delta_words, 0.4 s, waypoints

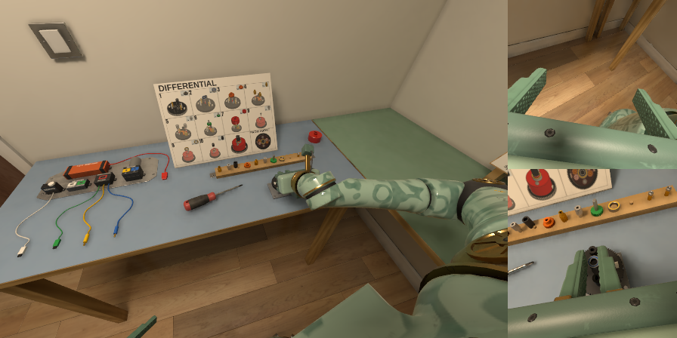R 97 446 421, -22 58 78, 96 1 27, 15. L -212 626 40, 45 52 73, 88 -9 -47, 110. Base. Camera 1324, 0 71 71, 100 0 0

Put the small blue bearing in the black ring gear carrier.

R down 6 close 3 B500500500
